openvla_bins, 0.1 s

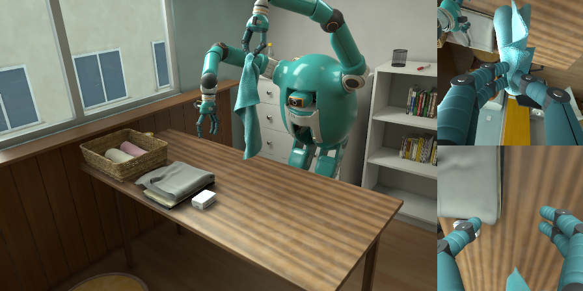R -52 -58 1612, -5 96 28, 60 -20 77, 77, tips 0 -47 145, 12 46 147, -12 46 147. L 131 -363 1397, -20 97 12, 85 23 -47, 2, tips 0 10 146, 12 -9 147, -12 -9 147. Base. Camera 1557, -6 -91 -40

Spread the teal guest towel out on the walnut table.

128 128 128 128 128 128 156 128 128 128 128 128 128 128 128 128 128 128 128 128 128 128 0 128 128 128 128 128 128 128 128 128 132 142 128
